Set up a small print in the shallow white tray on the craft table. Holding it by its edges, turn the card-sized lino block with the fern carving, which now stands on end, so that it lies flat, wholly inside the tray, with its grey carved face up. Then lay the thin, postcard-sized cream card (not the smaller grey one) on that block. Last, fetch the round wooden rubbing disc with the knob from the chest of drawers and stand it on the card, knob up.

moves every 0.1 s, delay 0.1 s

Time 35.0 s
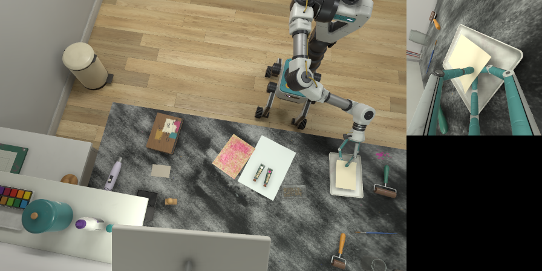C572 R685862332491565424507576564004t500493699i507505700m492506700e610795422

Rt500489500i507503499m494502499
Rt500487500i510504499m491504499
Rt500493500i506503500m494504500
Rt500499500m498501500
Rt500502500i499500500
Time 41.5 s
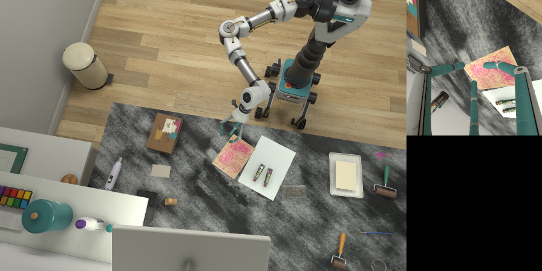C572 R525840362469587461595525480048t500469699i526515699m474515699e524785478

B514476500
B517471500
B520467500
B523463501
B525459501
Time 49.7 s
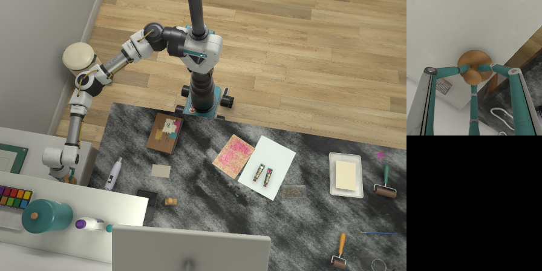C572 R314859301478594474597517481020t500484698i514508697m485508698e360787408

R501500502t500504500i496498500m506497499
R502500501t500504499m506497498
R502500501m507496498
R502500501
hold
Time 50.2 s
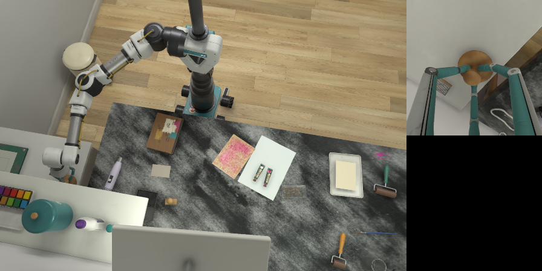C572 R314860301478594474597517481020t500484698i514508698m485509698e360788408

hold
hold
R502497501
R503494502
R504488504500500500500
R505482506501500499500
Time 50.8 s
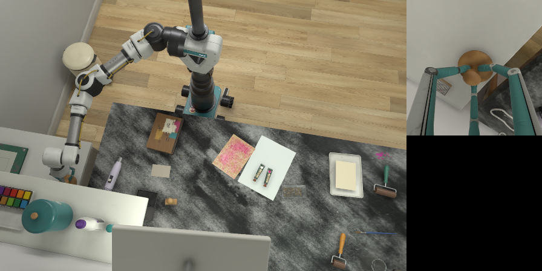C572 R314860301478594474597517482020t500484698i514508698m485508699e360788408

R507473510502499498500
R511467513503499497500
R517464517504497497500i494498498m506495497
R524465519505495497500t500505499i492497498m508494497
R535472519506492498500t500506498i491496497m509493496
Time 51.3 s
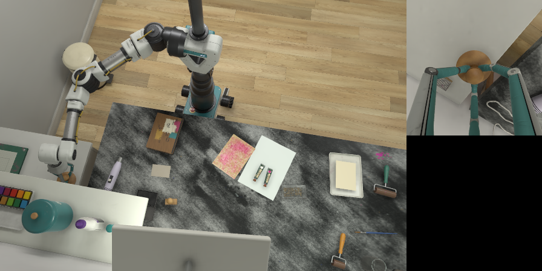C572 R318849306481596477597515483019t500484698i514508698m486508698e357783412

R543478517506489499500t500507498m510493496e493490511
R552486514505485500500
R557491512505483501500
R561496511505482502500
R561497510504481502500
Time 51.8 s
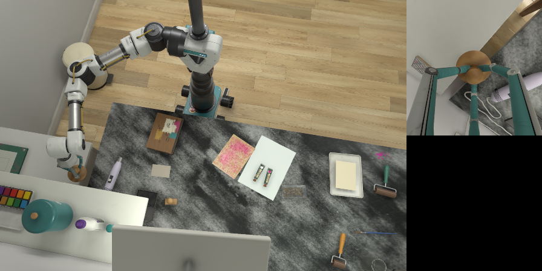C572 R337841313485597482599515502019t500484698i513508698m486508698e353780418

R562496510504481502500
R562496510504481502500e501498498
R562496510504481502500
R561497510504481502500
R560497510504481502500
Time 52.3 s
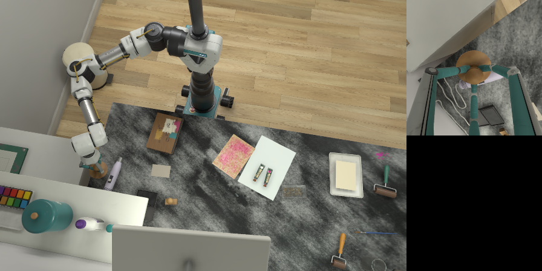C572 R363840318486598483593518531019t500484698i513508698m486508698e352779419

R559496510504482502500
R552496509504484501500
R544497507503486501500
R532497505502490501500
R522498504501493500500
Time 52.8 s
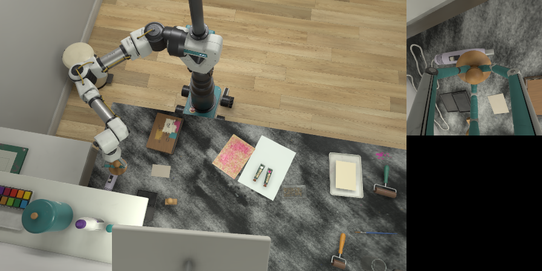C572 R387839322487598485581519555019t500484698i513508698m486508698e355780414

R512498503
hold
hold
Rt500506499i492495497
hold
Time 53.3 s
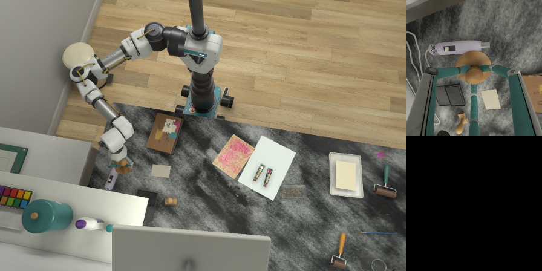C572 R393839323488598485578518560019t500484698i513508698m486508698e356780413

hold
R501498500500500501500 B500504504
B500511510
B500520517
B499529524
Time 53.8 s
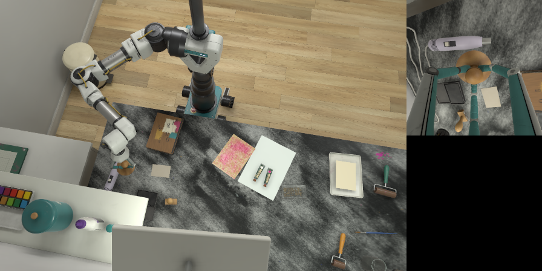C572 R397839320489598485576518562019t500484699i513508698m486508698e359780410

B499537531
B499543538
R503498501 B498548543
B498553548
B497558552
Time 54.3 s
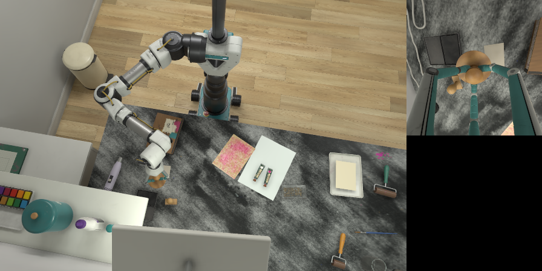C572 R442839305490598484567519572019t500484699i513508698m486508698e388780389

B497563556
B496566559
B496568561
B496569562
B496570562
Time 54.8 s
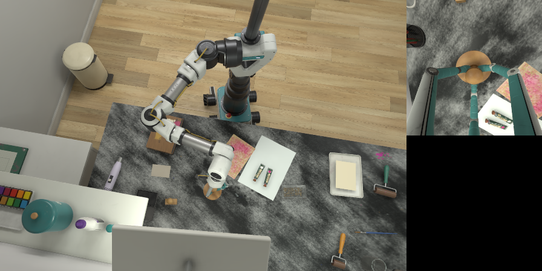C572 R514839293494598482549519585019t500484699i513508698m486508698e441780364

B496569561
B497567560
B497564558
B497561555
B497557551
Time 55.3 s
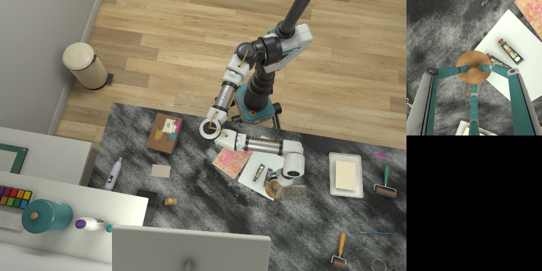C572 R590839298498598481528519594019t500484699i513508698m486508698e503780350

B498552546
B498545540
B498538534
B499532529
B500524522
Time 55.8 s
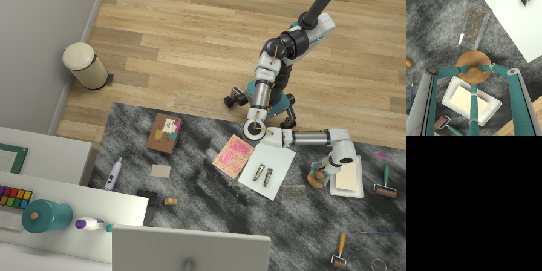C572 R640839312501598481513519597019t500484699i513508698m486508698e548780350

B500516514
B500508507
hold
hold
hold
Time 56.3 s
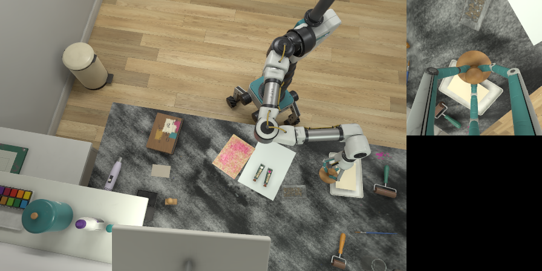C572 R652839316502598481510519598019t500484699i513508698m486508698e561780351

hold
Rt499506498i493495497m511492496
hold
R502498502
hold
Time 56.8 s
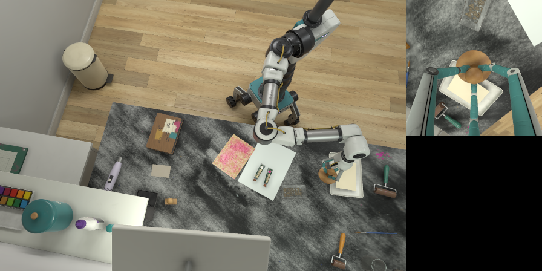C572 R652839316502598481510519598019t500484698i514507698m486507698e562780351

hold
hold
R504499502
R509501501501500500500
R517503501503500500500
R524506501505499500500
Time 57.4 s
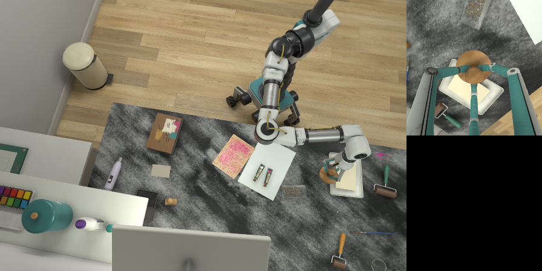C572 R653840316502598482510518598019t500484698i514507698m486507698e563780351

R532508501506499500500
R538509501507499500500t499507498i492497498
R541510500508499500500
R542510501508499500500
R540511501507499500500
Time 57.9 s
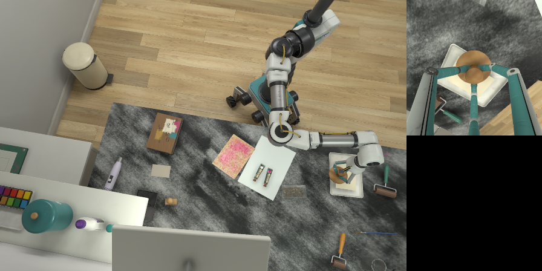C572 R668844316502600493508507599019t500484698i513507699m486507698e578782349

R537512501507500499500
R530515501505500499500
R522516501504500499500
R513517501
R507515501
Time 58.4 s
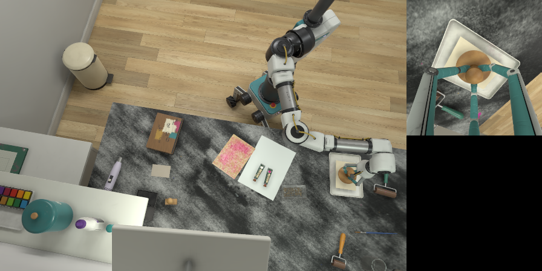C572 R682851317502600502508498600019t500484698i513507699m486507698e595784351

R502513501
R501509501
R500505501
R500502501e502499500
hold
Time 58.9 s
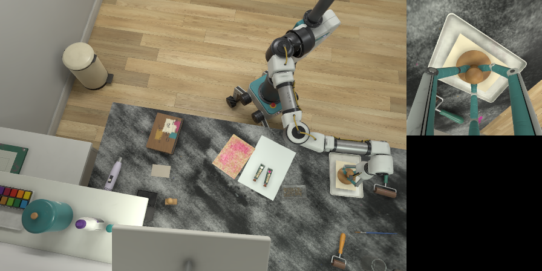C572 R683856317502600503508497600019t500484698i513507699m486507698e597787351

hold
hold
Rt500505499i494497498m508494497
Rt500502499i498499499m503498499
Rt500499500i501500500m499500500
Rt500499500i501501500m499501500
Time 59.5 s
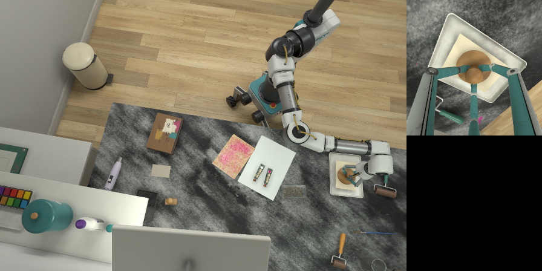C572 R683856317502600502508497600019t500483699i513507698m486507698e597786351

Rt500498500i502501500m499501500
Rt500498500i502501500m498501500
Rt500494500i506503500m495503500
Rt500489501i510506501m491506501
Ri509506501m492505501
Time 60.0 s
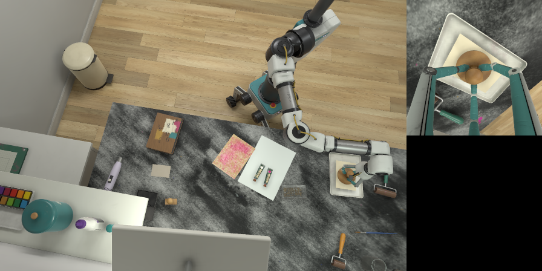C572 R683856317502600502508497600028t500479699i517509699m482510699e596786351

hold
Rt500498500
Rm499501500
Rm499501500
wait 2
R500496502t500495500i505503500m495503500
R500493502t500489500i510506500m490506500
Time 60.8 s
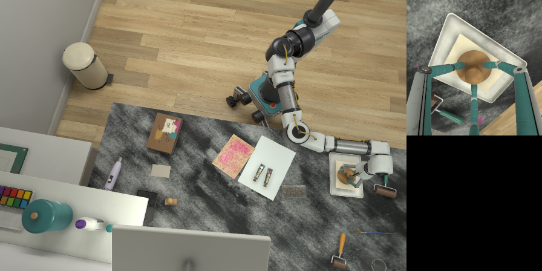C572 R683856317502600502508497600049t500469699i526515700m473515699e596786351

R500487501t500485500i513508500m487508500
R500481502
R500473503
R499466506
R497459511
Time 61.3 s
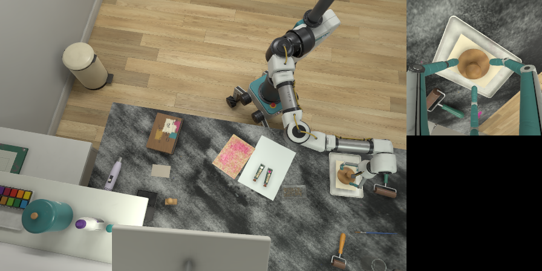C572 R683849317503600502508498600080t500453699i540523700m460524699e596784351

R495456515
R494456517e492481498
R494461517e494481498
R495469515501500501500
R497479511
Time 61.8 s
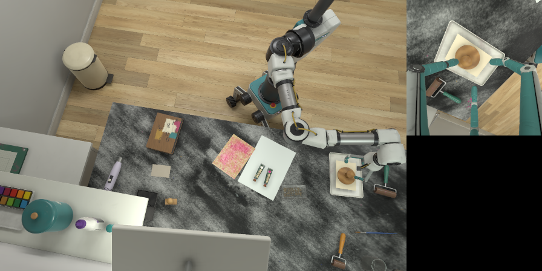C572 R681832323503600502508498600081t500453699i540523700m460524699e593776350

R498488507
hold
hold
hold
hold
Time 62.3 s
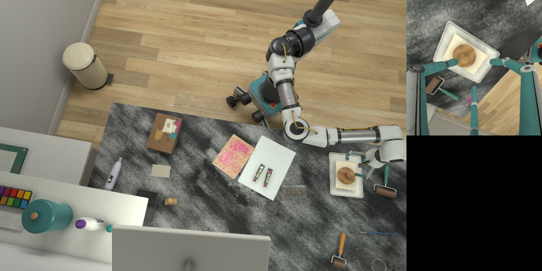C572 R680828325502600503508497600081t500453699i540523700m460524699e592774350

hold
hold
hold
hold
hold
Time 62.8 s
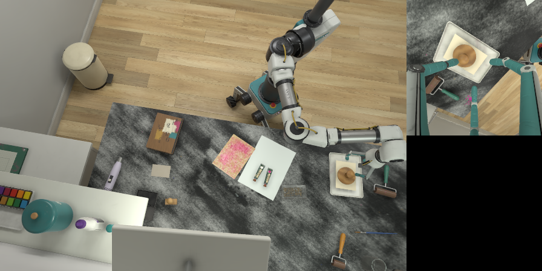C572 R680828325502600503508497600081t500453699i540523700m460524699e592774350

done
